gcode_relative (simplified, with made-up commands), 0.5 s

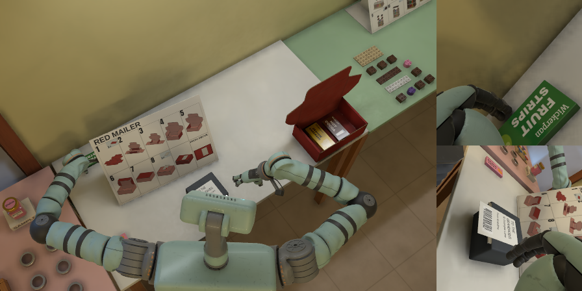R 413 -96 913, 14 0 -99, 0 100 0, 68, tips 13 -1 105, 18 80 105, 3 79 105. L 533 558 793, 0 0 -100, -83 -56 0, 70, tips 13 2 105, 17 -81 106, 3 -81 105. Base. Camera -266 -36 2404, 49 3 -87, 4 -100 -1

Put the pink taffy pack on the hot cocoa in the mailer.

T1 G91 G1 X0.0 Y0.0 Z0.0 A0.0 B0.0 C0.0 S68.2
T2 G91 G1 X-0.3 Y-0.2 Z0.3 A0.0 B0.0 C0.0 S57.4
T2 M100 (thumb) 0.1 -6.5 0.0
T2 M100 (index) 0.0 6.7 0.0
T2 M100 (middle) 0.1 8.4 -0.4
